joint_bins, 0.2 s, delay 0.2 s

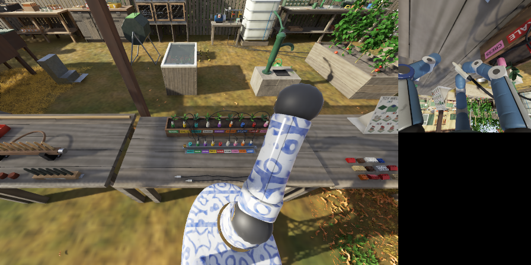R joints 20 36 -13 102 -18 19 -17, 526 -336 183, 24 -40 -89, 97 10 22, 35, tips 0 -53 146, 13 -3 142, -11 -3 141. Torso joints 587. Base. Head 0 51. Camera 16 151 825, 63 0 -78, 0 -100 0

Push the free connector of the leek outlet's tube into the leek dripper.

113 126 127 140 148 93 151 57 128 128 128 128 128 128 128 128 128 128 128 128 128 128 128
